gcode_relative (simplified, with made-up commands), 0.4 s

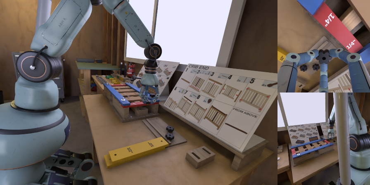R 423 -106 115, 1 0 -100, 97 23 1, 27, tips 0 -21 146, 19 11 146, -19 11 146. Base. Camera 81 -641 340, 45 85 -28, 89 -44 8

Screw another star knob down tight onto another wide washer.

G91 G1 X-60.7 Y62.4 Z26.1 A-0.1 B0.0 C7.9 S12.1
